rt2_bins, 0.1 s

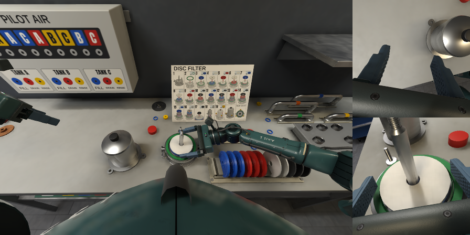R 410 -27 78, 0 94 -35, 100 0 1, 108. L 379 398 271, 38 -18 -91, -42 -91 0, 61. Base. Head 0 47. Camera 109 0 560, 68 0 -73, 0 -100 0

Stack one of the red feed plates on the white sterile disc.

0 127 118 135 122 128 128 5 128 128 128 128 128 128 115 128 128 128 128 128
